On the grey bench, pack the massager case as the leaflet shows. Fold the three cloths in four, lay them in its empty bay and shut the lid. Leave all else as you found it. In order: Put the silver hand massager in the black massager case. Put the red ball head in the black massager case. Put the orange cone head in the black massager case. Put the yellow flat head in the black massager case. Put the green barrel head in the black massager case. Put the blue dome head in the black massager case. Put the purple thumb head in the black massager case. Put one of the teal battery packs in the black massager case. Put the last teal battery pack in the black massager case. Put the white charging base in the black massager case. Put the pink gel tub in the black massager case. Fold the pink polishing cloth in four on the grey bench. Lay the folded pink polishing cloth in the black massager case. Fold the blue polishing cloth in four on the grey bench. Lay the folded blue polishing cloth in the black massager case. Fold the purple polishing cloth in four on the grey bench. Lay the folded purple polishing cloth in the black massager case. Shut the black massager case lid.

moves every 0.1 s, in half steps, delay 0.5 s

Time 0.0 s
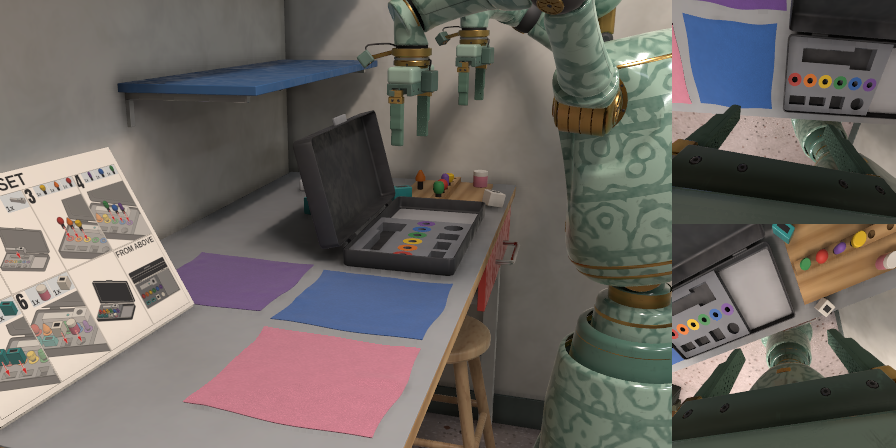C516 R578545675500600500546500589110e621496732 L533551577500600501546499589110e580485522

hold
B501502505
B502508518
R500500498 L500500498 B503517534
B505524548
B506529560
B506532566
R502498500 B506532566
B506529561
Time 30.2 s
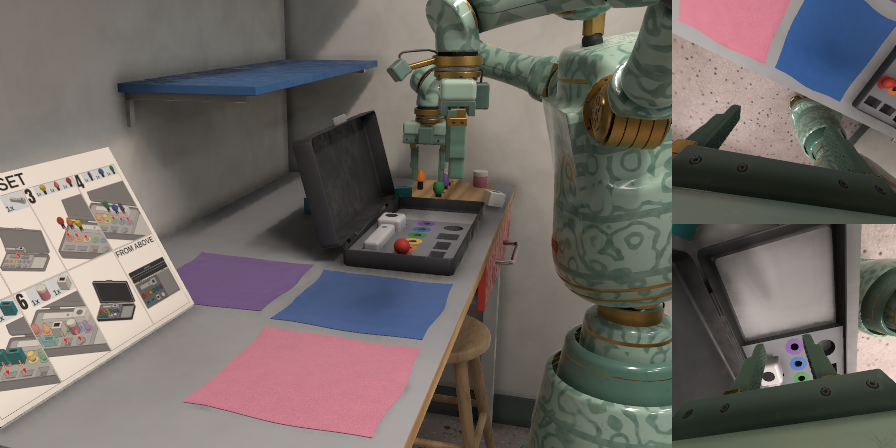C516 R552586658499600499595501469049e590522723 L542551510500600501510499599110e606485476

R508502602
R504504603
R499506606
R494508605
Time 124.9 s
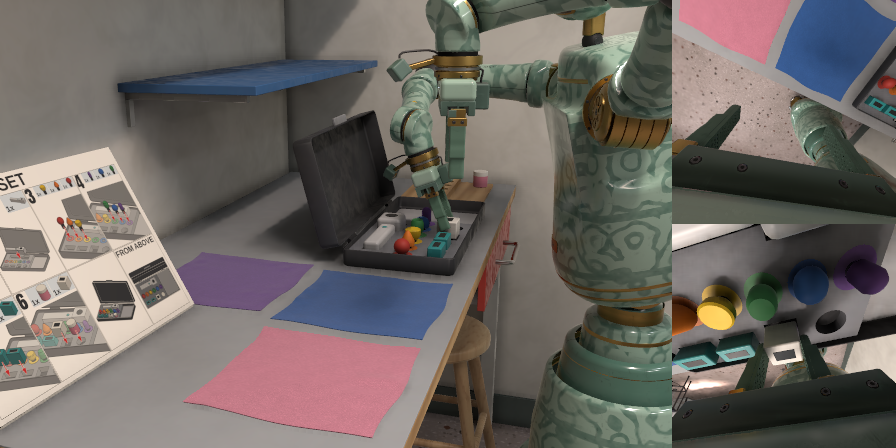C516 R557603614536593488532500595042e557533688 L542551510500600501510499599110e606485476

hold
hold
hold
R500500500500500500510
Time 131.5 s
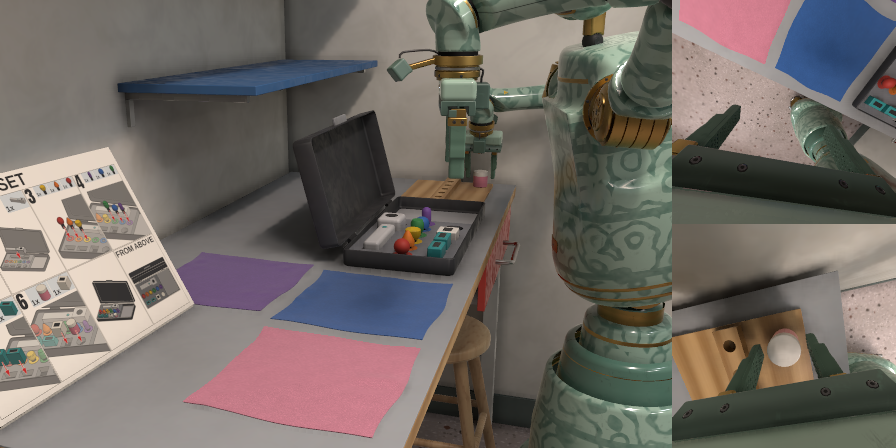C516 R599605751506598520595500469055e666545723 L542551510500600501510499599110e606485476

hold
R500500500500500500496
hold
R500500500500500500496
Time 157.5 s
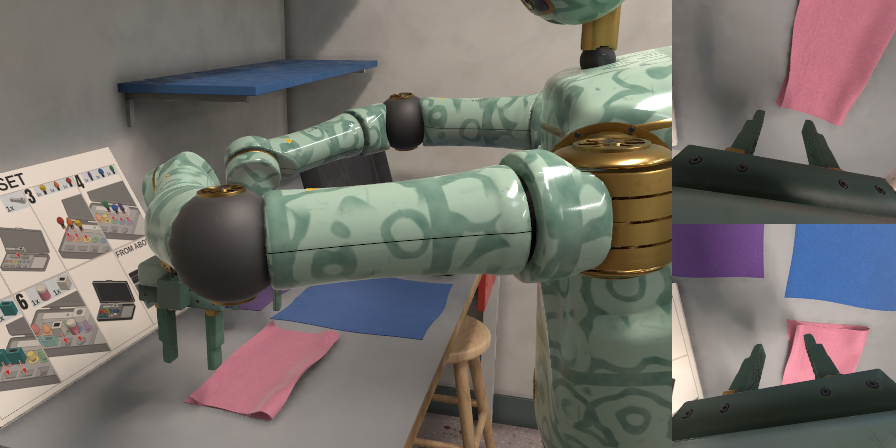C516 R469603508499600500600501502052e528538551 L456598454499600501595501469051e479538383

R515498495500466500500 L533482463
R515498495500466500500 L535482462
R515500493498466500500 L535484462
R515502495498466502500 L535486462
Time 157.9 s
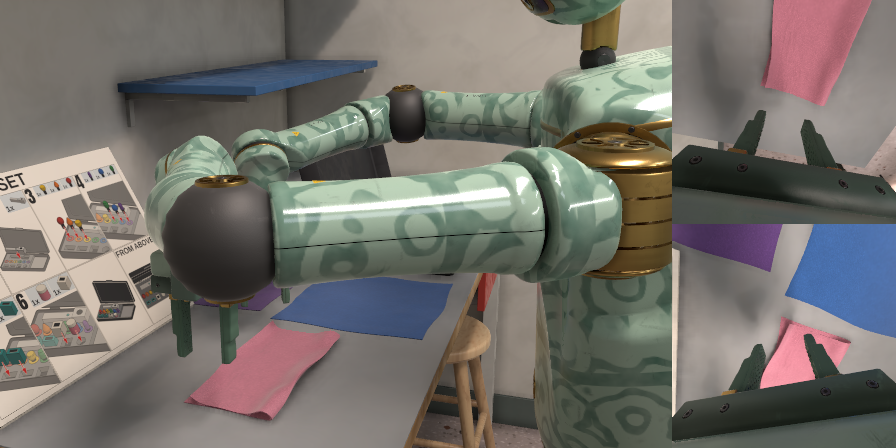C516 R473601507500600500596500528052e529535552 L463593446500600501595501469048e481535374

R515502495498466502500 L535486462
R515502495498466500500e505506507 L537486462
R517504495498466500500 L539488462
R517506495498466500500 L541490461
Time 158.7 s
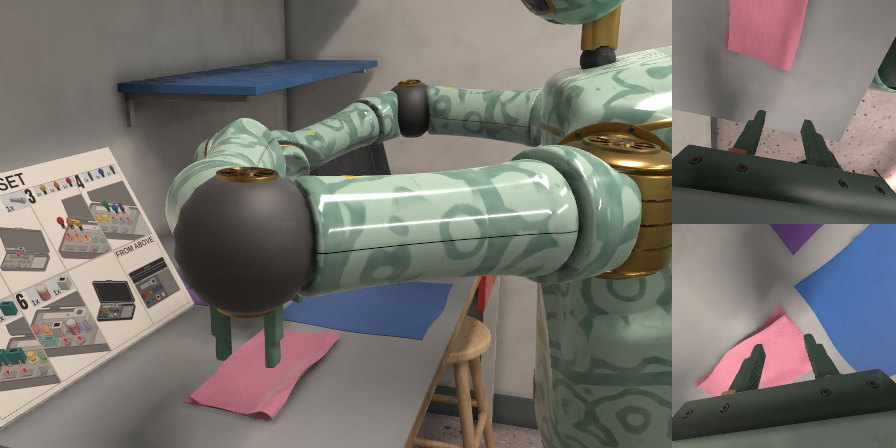C516 R479602505498600497569503572052e532535556 L478587429500600501595501469048e488531356

R515514495498468500500 L542496463
R510510498498480500500 L526498476
R504502499
L502500500
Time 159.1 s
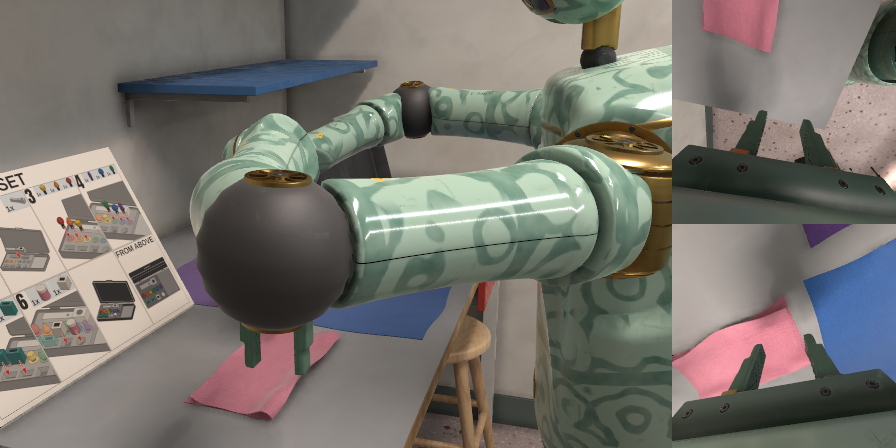C516 R482604504498600496548505587052e533535557 L487585421500600501595500469045e494530347

hold
R500500500
R498512498
R495524497
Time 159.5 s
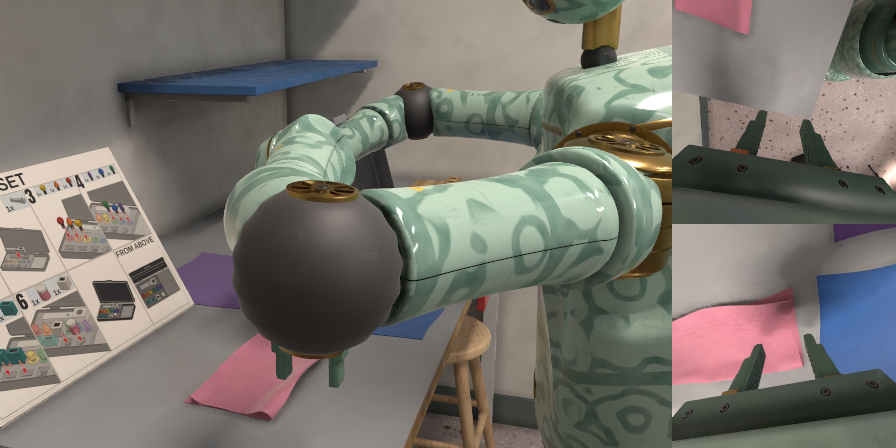C516 R484606503498600495531506595052e533535558 L493584414500600501595500469045e498530342

R497526496
R500524498
R502520500
R500514500
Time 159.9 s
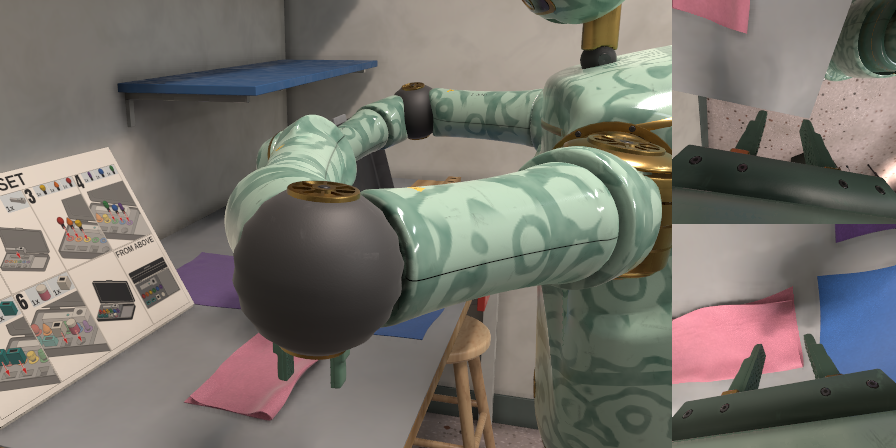C516 R484607503498600495531506595052e533536558 L494584414500600501595500469045e498530342

R500506500
hold
R502500500
hold
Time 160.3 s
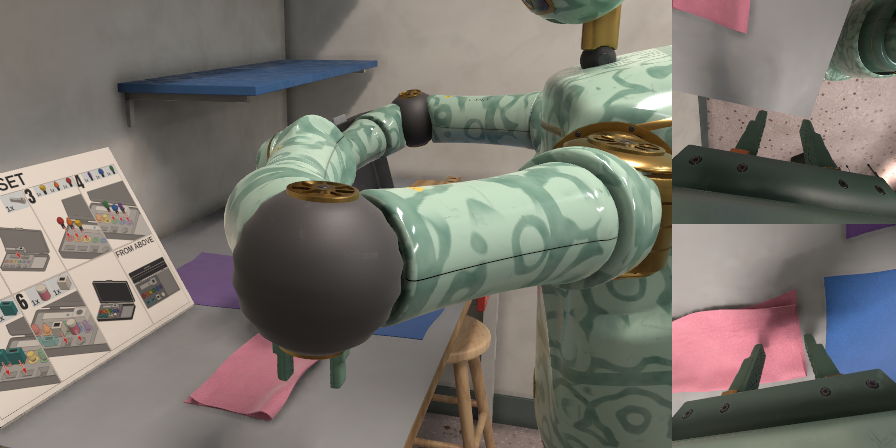C516 R484613502499600495531505595052e532539557 L493584415500600501595500469045e498530342

R502500500500500500495
R502500498
R499500494500500500493
R499500494
R499498494500500500493
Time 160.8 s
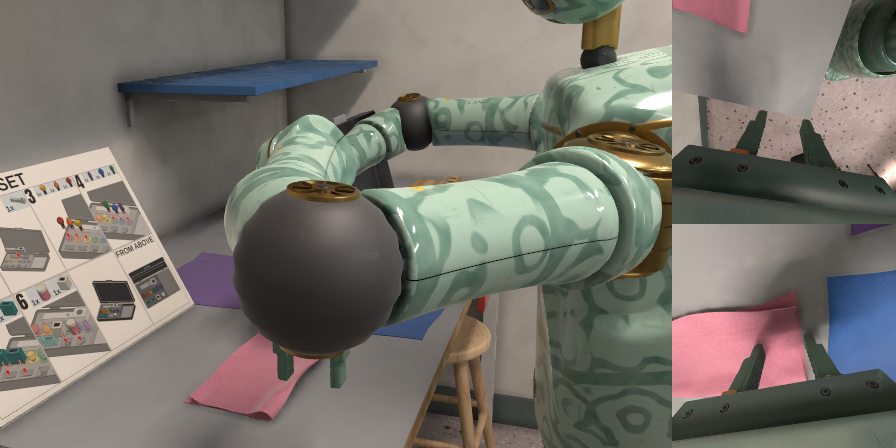C516 R484614502498600495531505595052e532540556 L493584415500600501595500469045e498530342

R499498494
R499498494500500502496
R499498494
R499498496500500500495
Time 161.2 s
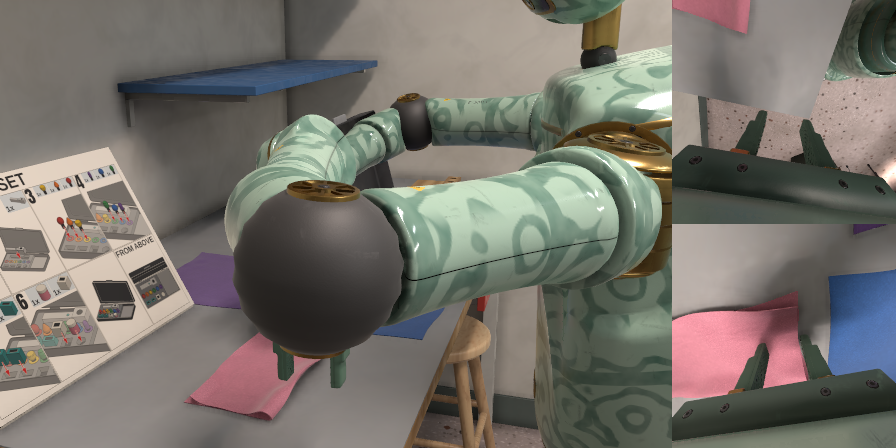C516 R483614502499600495531505595043e532540556 L493584415500600501595500469045e498530342

R499500496
R499500494500500500495
R499498494
R499498494500500500495
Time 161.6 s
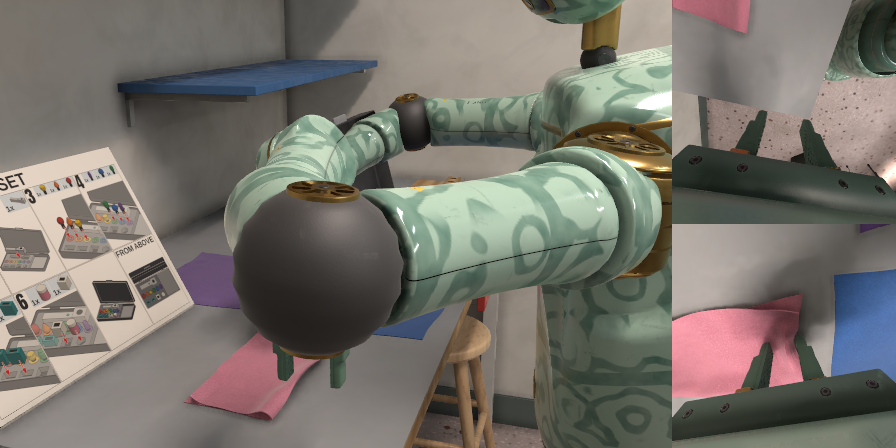C516 R483614500498600495531505595032e531540555 L493584415500600501595500469045e498530342

R499498494
R499500494500500500496
R499500496
R501498494500500500494
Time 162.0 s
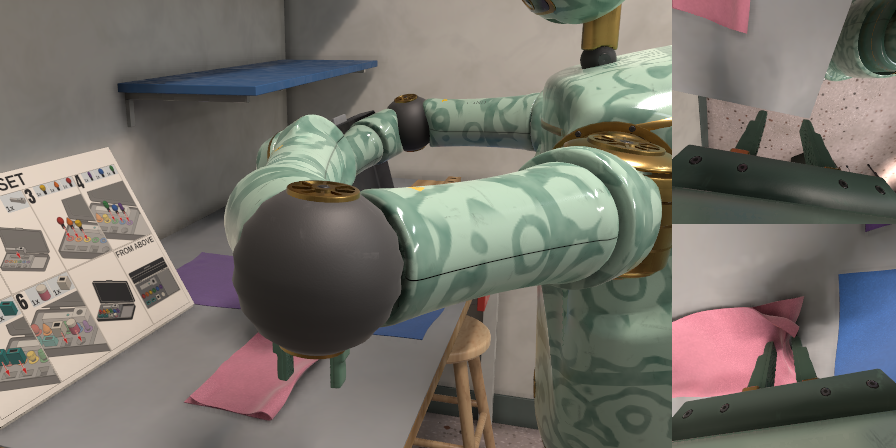C516 R483614499498600495531505595022e530540554 L493584415500600501595500469045e498530342

R498498492500500500494
R498498490
hold
hold
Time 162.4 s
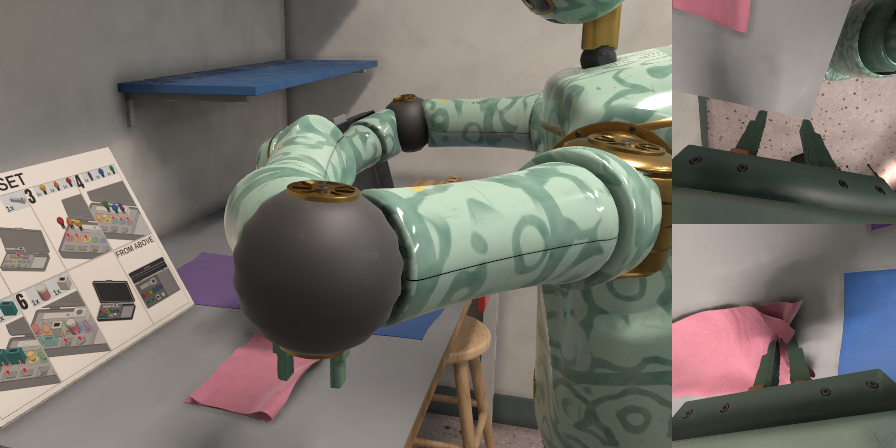C516 R482614498498600495531505595013e530540553 L493584415500600501595500469045e498530342

hold
hold
R499482496
R498466492502500500500
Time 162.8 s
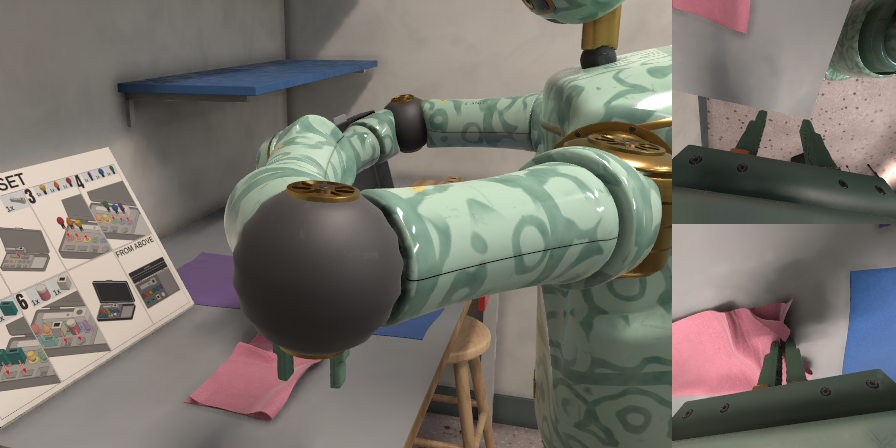C516 R482614497499600495531505595007e529540552 L493585414500600501595500469045e498530342

R498460488504500499500
R495462487504500499500
R495464485506500499500
R495464483505500497500
R494466479507500496500
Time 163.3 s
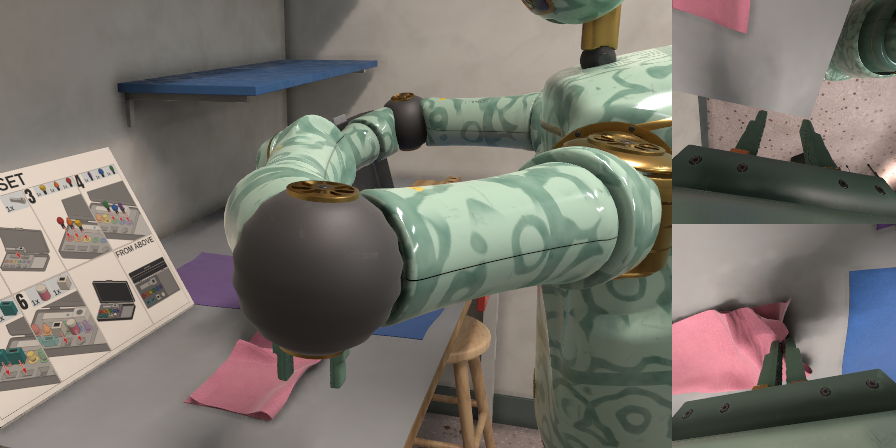C516 R482610496499600496531504595007e528538551 L493584415500600501595500469045e498530342

R493470477508500498500
R493474477508500498500
R493476475508500498500
R493478473510500498500
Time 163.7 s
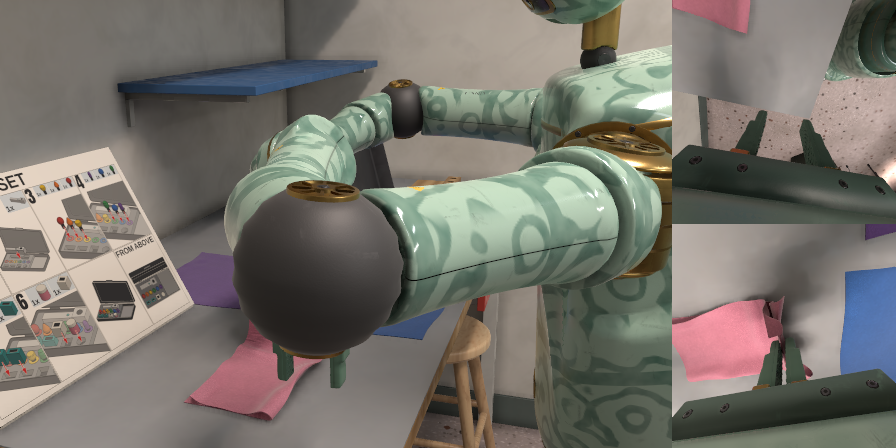C516 R480602493500600500531500595007e526532547 L493584415500600501595500469045e498530342

R492482471509500496500
R492488471509500496500
R490492471510500498500
R490496471510500498500
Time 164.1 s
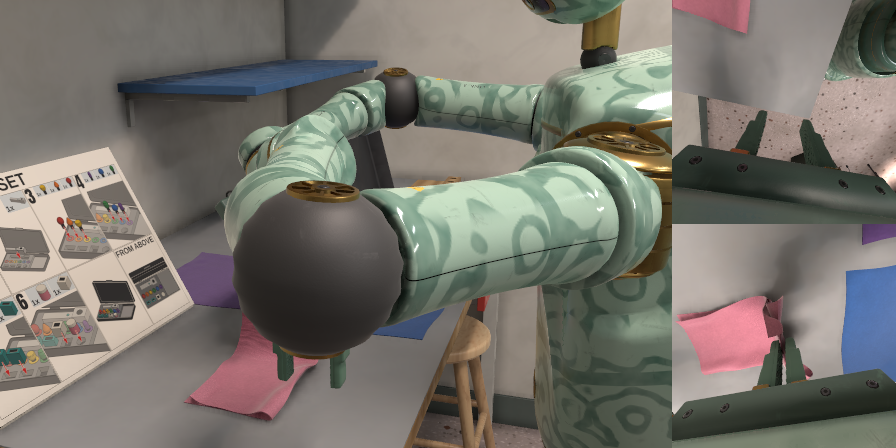C516 R479596488502600506531494595007e522527540 L493584415500600500595500469045e498530342

R493498473510500498500
R496498482
R499498494502500500500
hold
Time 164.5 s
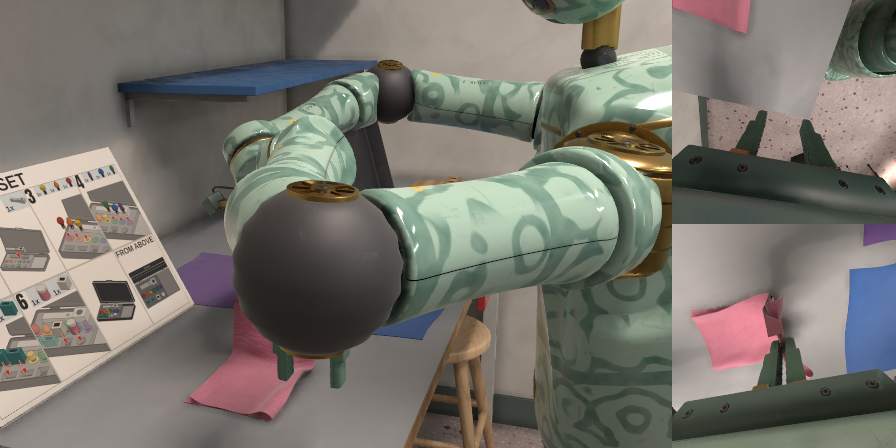C516 R477594481504599513531486594007e519524529 L493585415500600500595500469045e498530342

hold
R497504486504500499500
R493508473508500498500
R491512467510500498500
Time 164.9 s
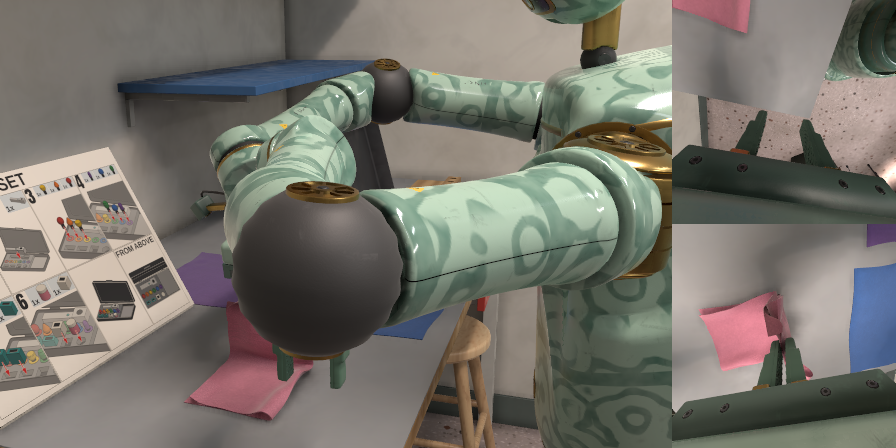C516 R475593477506598518531481593007e518524522 L493584414500600501595500469045e498530342

R492514469510500498500
R490518471508500498500
R491522473508500498500
R493526475508500498500
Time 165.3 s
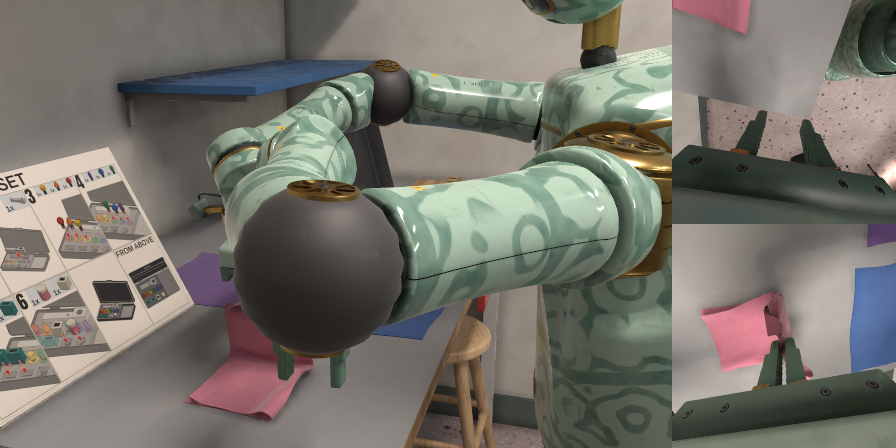C516 R474594474507598521530478593007e517524517 L493584415500600501595500469045e498530342

R493528475508500498500
R493530477506500499500e506542456
R494530481504498499500e504568471
R497528484502496500500e507586484
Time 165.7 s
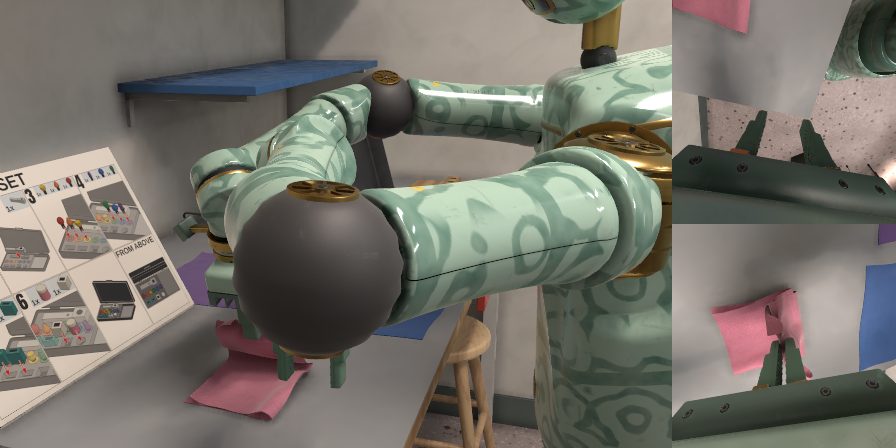C516 R472599468509596527530472591007e516528504 L493584415500600500595500469045e498530342

R501522494502500500500e511580492
R502510502e508544498
hold
hold
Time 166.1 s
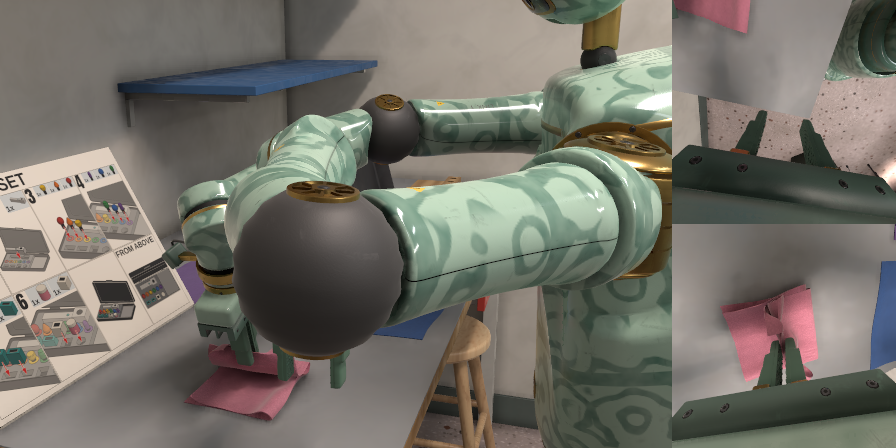C516 R471605463510594531529467590007e517538494 L493585414500600501595500469045e498530342

R500500500
hold
hold
hold
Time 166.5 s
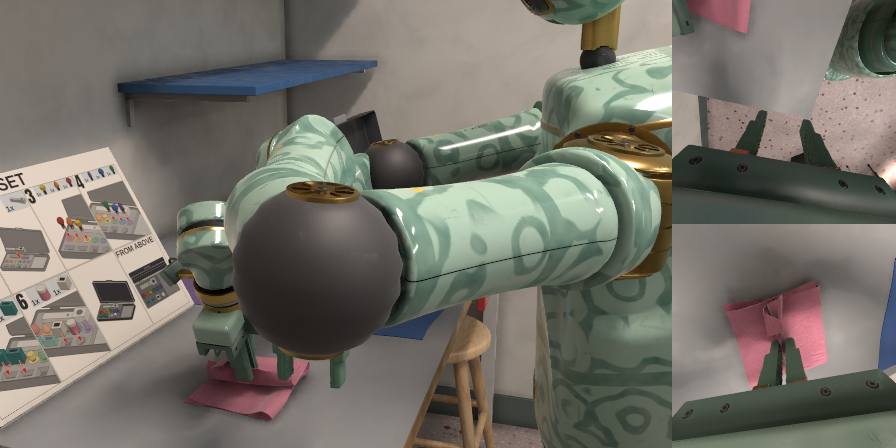C516 R471608462511594532529467590007e518549493 L493584415500600501595500469045e498530342

R500506498491500504500
R499512496481502508500e494512552
R500510498477502509500e494510560
R499506496477500507516e496508554
R498502490481500506500
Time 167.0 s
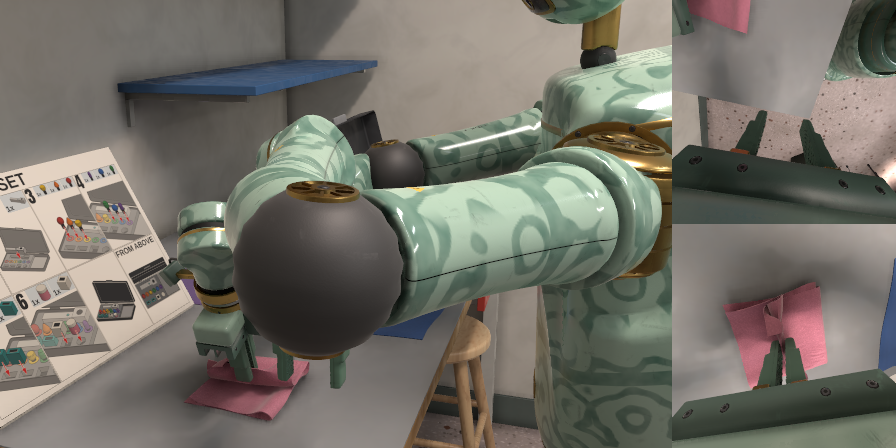C516 R471608462510594532529467590007e518549493 L493585415500600501595500469045e498530342

R495500483485500505535
R494500479487500505500e501502504
R494500479487500505516e498500502
R493498477487500505500e500500502
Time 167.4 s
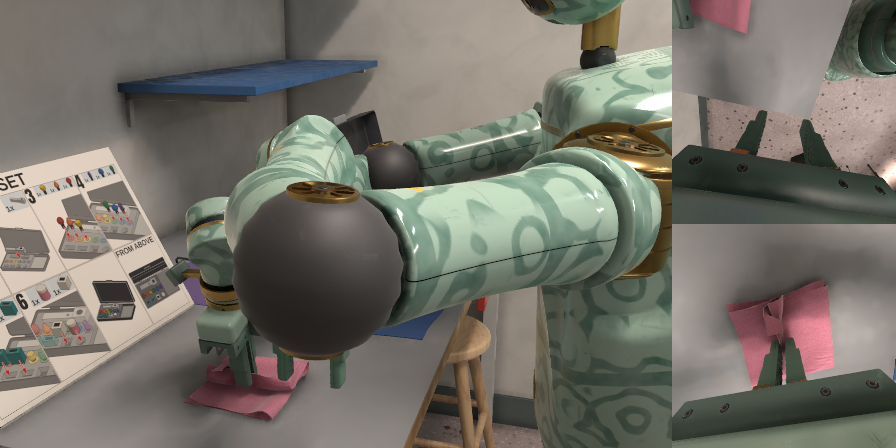C516 R470610462506598519531480593007e517551505 L493584415500600501595500469045e498530342

R493498477486500503500e500502502
R493496475485500505500e501504506
R493494475483500505500e502506510
R493494475483498505500e502508508
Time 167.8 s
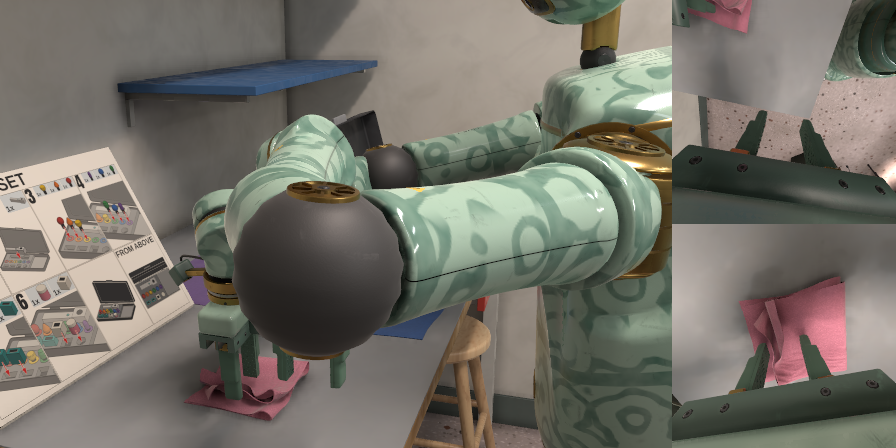C516 R469611458502600507532492595055e517552507 L493584414500600501595500469045e498530342

R493498473483500505500e501508506
R493498475487500505500e500504502
R494494479491500504500e500500498
R497482484495500503500
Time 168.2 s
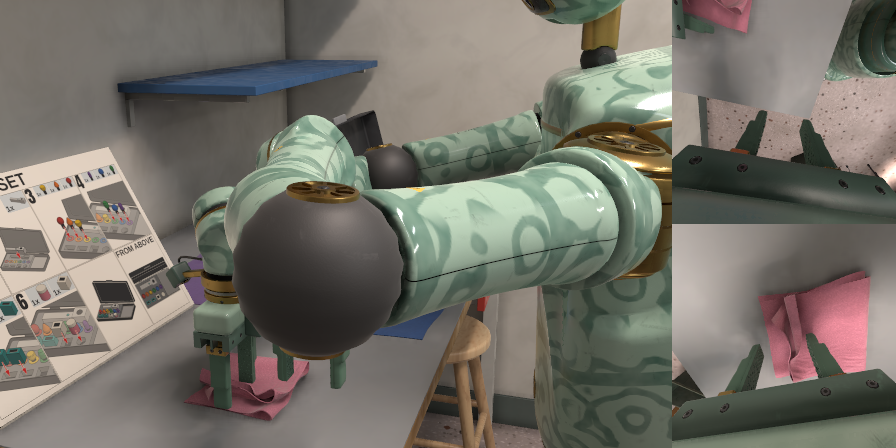C516 R467610453498600496532504595058e518553508 L493584414500600501595500469045e498530342

R498472492
R500478498
hold
R502498500
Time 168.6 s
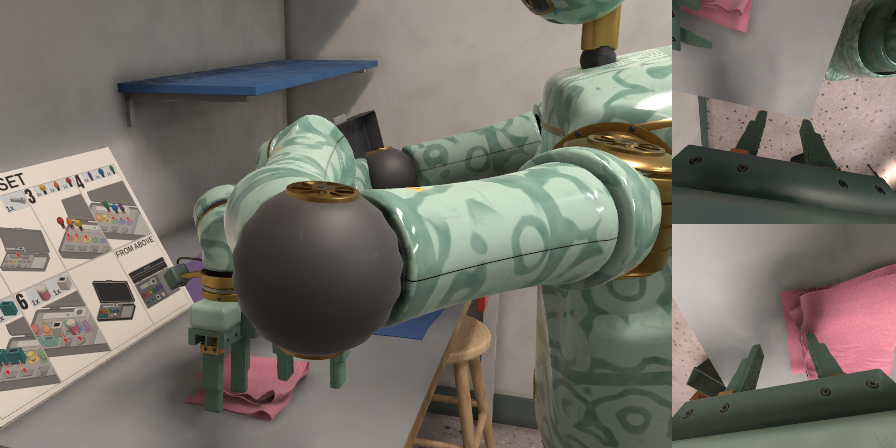C516 R465610447495599485531515594058e518554508 L493585415500600501595500469045e498530342

hold
R503498505500500500497
R510488531504500499500
R520478557505500497500
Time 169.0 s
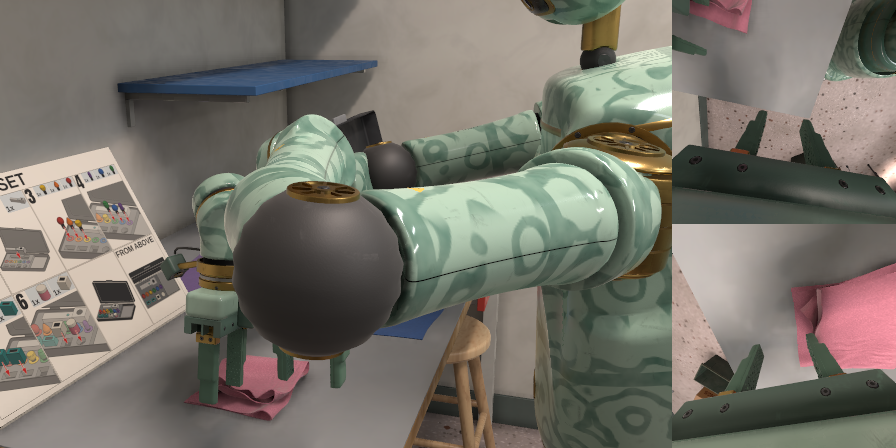C516 R465605446494599484531517593058e517552508 L493584414500600501595500469045e498530342

R524480571505500497500
R524488571505500497497
R524498571505500497500
R524506571505500497500e517506564
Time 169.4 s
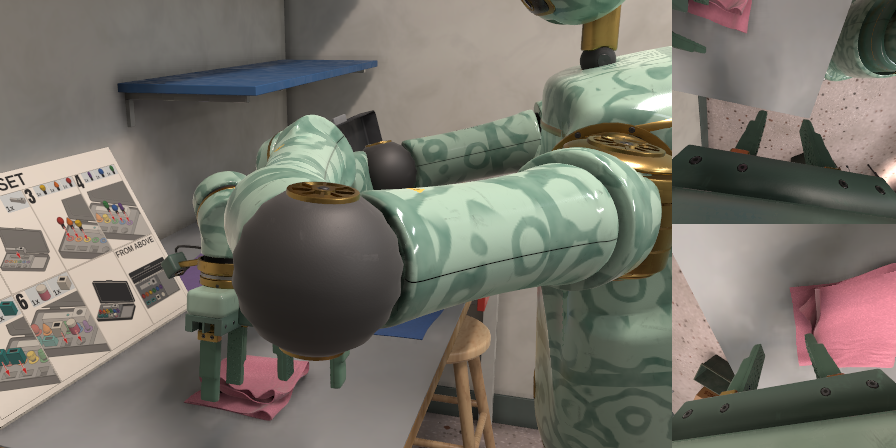C516 R466604448494599485531516594055e517551511 L493585414500600501595500469045e498530342

R525514573505500497500e520512561
R524518567
R516514542
R507504515502500500500
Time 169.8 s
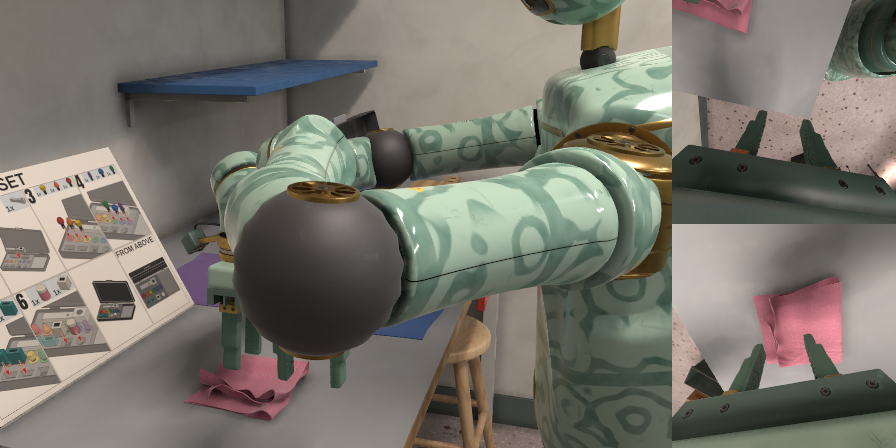C516 R471602463496599489531512594052e519549526 L493585414500600501595500469045e498530342

hold
R500498498
hold
hold
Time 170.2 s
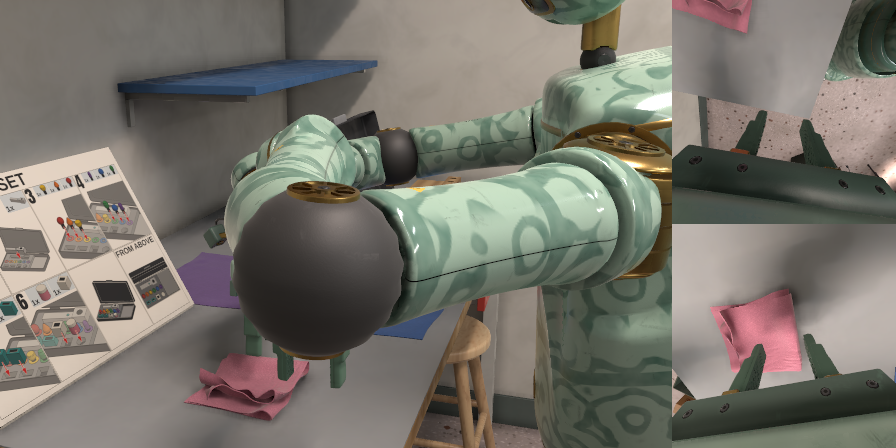C516 R475605476497600491531510594052e523551537 L493584415500600501595500469045e498530342

R497514495500500500497
R494528489
R494530491
R497526495
R502522498
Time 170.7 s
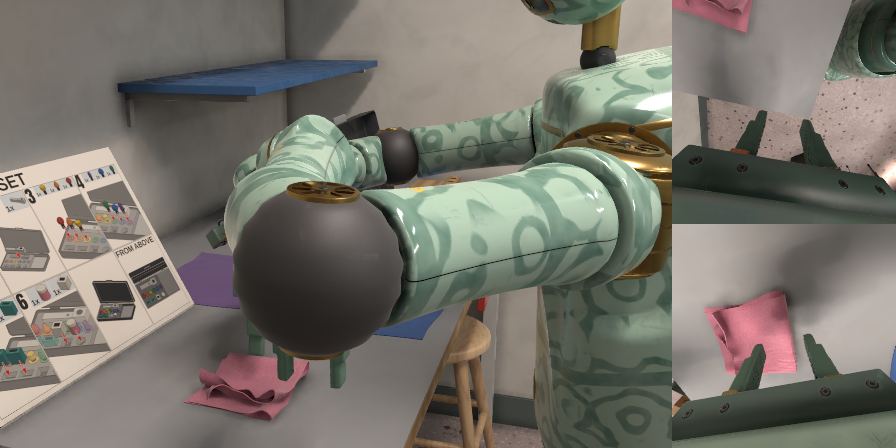C516 R475605477497600492532509595052e523551537 L493584415500600501595500469045e498530342

R502518500
R500510500
hold
hold
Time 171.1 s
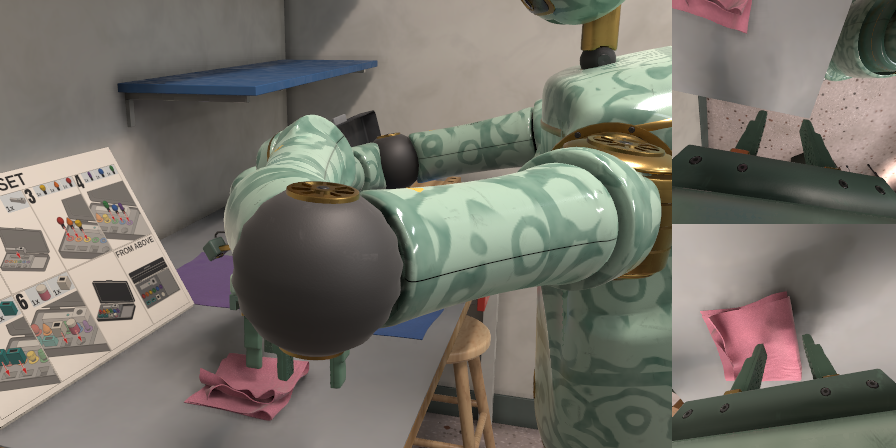C516 R474611475497600492532509594049e522554535 L493585414500600501595500469045e498530342

R500502498500500500495
R499502496500500500491
R499502494
R499500494498500502495
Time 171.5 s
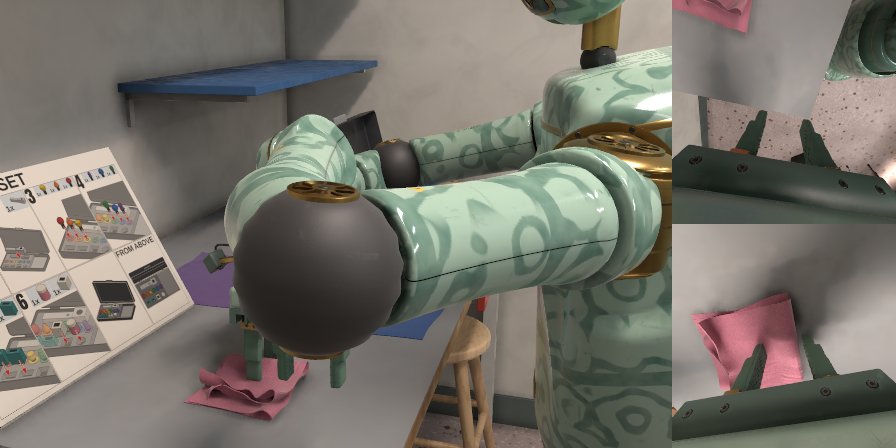C516 R474613475497600492532508594049e523555534 L494584415500600501595500469045e498530342

R499500494
R499500496500500500494
R499500494
R501500494500500500495
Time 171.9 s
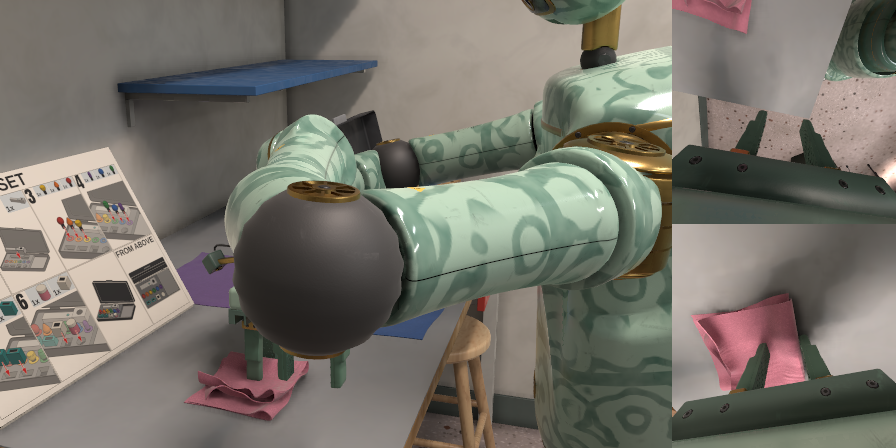C516 R474614474498600493532508595040e522555533 L494584415500600501595500469045e498530342

R501500496
R499500496500500500495
R499500494
R499500494500500500494
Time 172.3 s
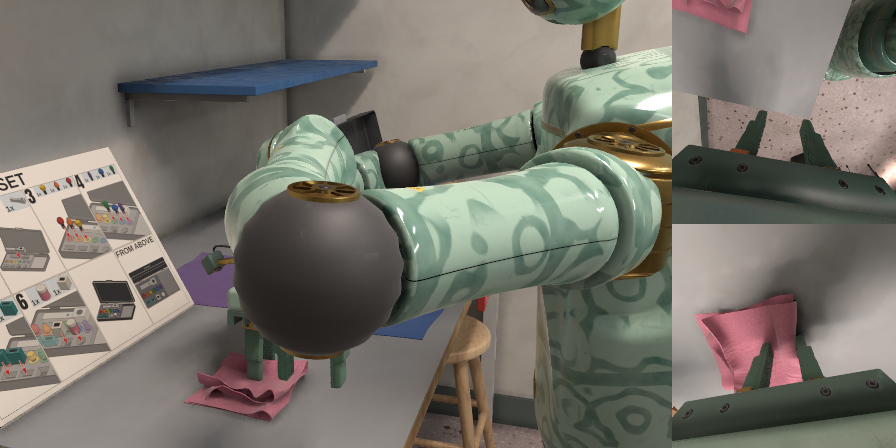C516 R473614473497600492532508595031e522555533 L493584415500600501595500469045e498530342

R499500494
R499500496498500500495
R499500496
R501500494500500500493
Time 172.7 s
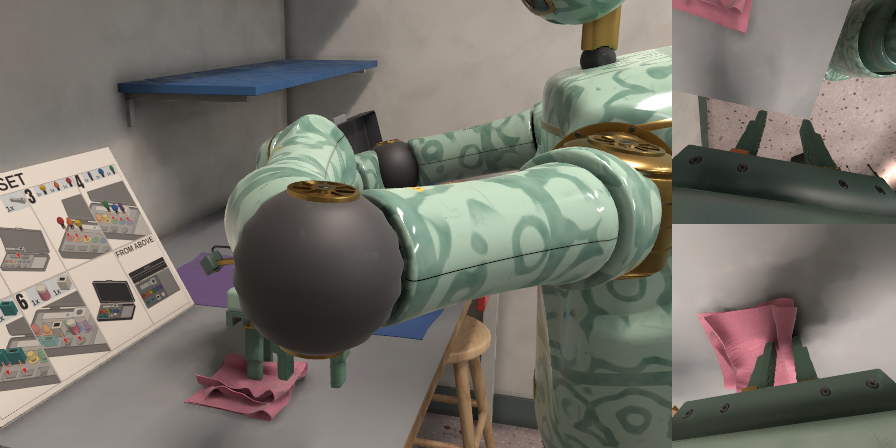C516 R473614472497600492532508595022e522555532 L493584415500600501595500469045e498530342

R500500492500500500493
R498500492500500500494
R499500494500500500494
R501500496500500500494
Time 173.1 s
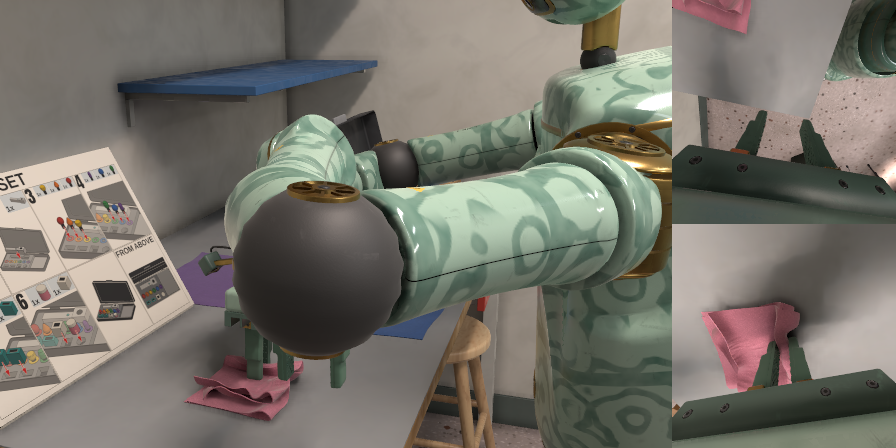C516 R473613472497600492532509594014e522555531 L493584415500600501595500469045e498530342

hold
R500500500
hold
hold
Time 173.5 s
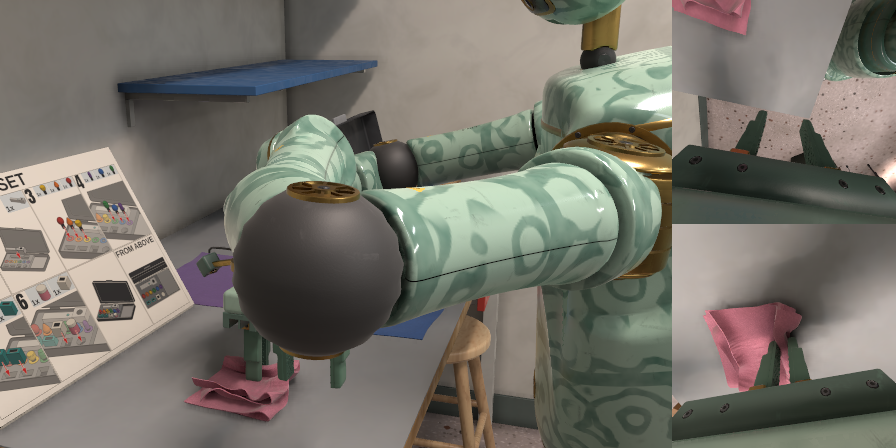C516 R472613470497600492531509595012e521555530 L493584415500600501595500469045e498530342

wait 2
R498472490
R496446482
R497430484502504500500e489464488
R499430494504512499500
R500434500504516499500
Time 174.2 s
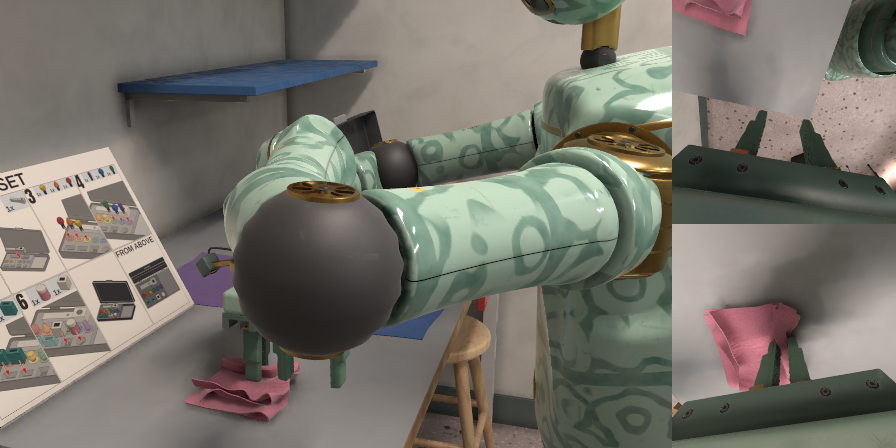C516 R472613470497600492532509595012e521555530 L493584415500600501595500469045e498530342

R502440502504518497500
R507448507504526497500
R515458513504532497500
R523462522504536497500
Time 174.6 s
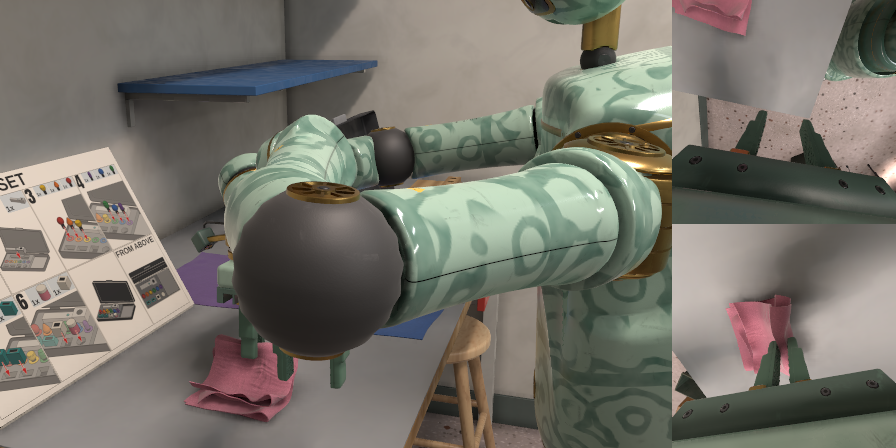C516 R472600468497600493535507593012e519547528 L493584414500600501595500469045e498530342

R530466527504536497500
R535468532504536497500
R537470533502536498500e514496538
R536474536502536498500e513500536
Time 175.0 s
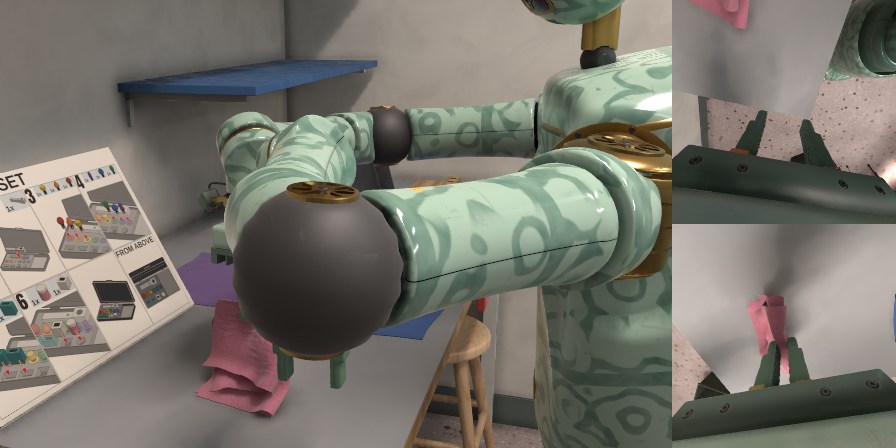C516 R473588469498600497553504585012e518540529 L493585414500600501595500469045e498530342

R536476536502536498500e515498536
R534476538502536498500e518496539
R537478542500536498500
R538480546500536500500
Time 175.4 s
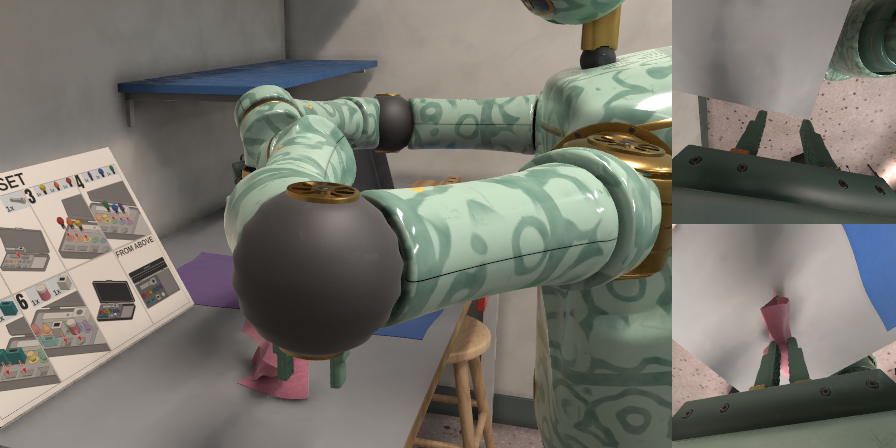C516 R480581476498600499574502567012e521537536 L493584414500600501595500469045e498530342

R538480549500534500500
R541480553500534498500
R542484557500536498500
R543486561502536500500
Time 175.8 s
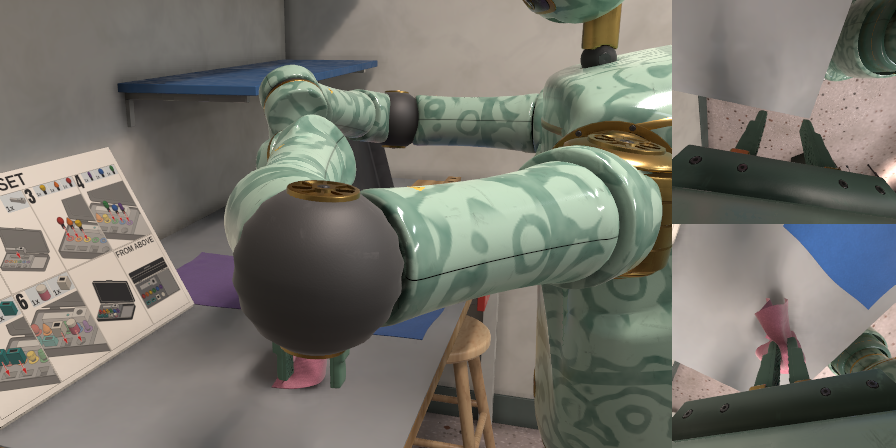C516 R488576484499600500590501545011e525537545 L493585414500600501595500469045e498530342

R542488557502532500500
R525490534500520498500
R509496513
hold
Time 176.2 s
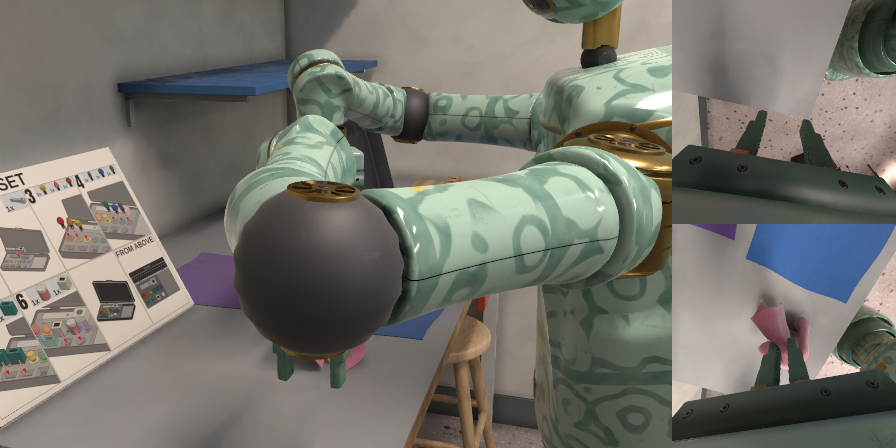C516 R496573496499600499598501519011e532537557 L493584415500600501595500469045e498530342

hold
hold
hold
hold
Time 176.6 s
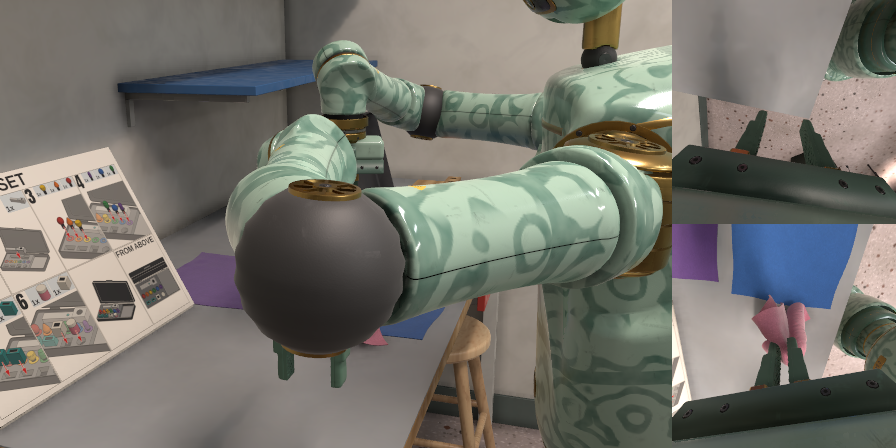C516 R502571504500600500600500503011e538537563 L494584415500600501595500469045e498530342

hold
hold
hold
hold
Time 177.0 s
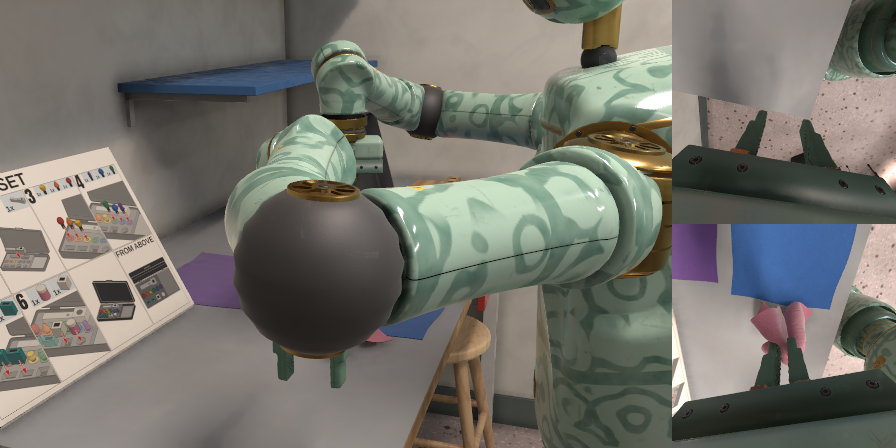C516 R502571504500600500600500503011e538537563 L493584415500600501595500469045e498530342

hold
hold
hold
hold
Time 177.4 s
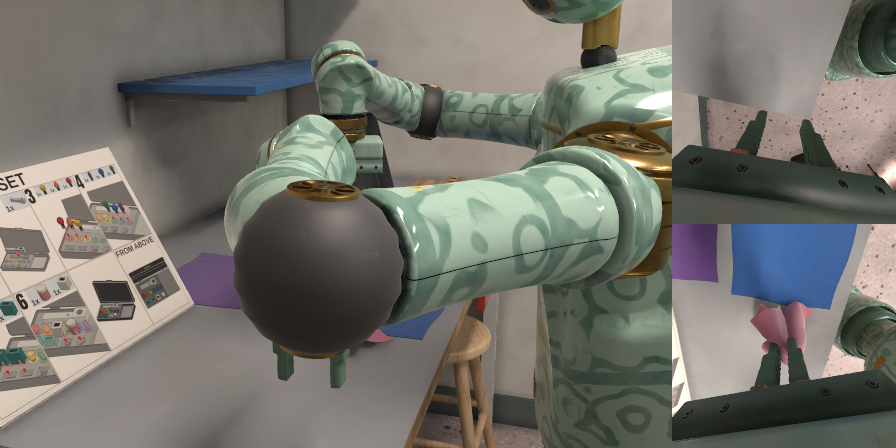C516 R502571504500600500600500503011e538537563 L493584415500600501595500469045e498530342

hold
hold
hold
hold
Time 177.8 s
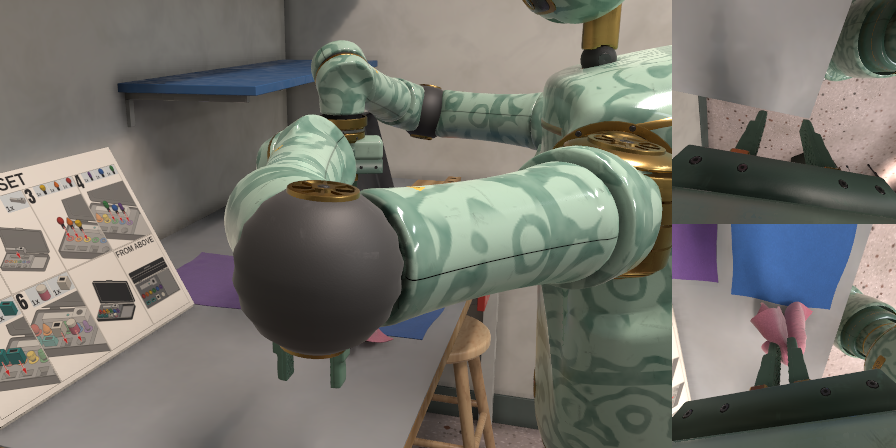C516 R502571504500600500600500503011e538537563 L493584415500600501595500469045e498530342

hold
hold
hold
hold
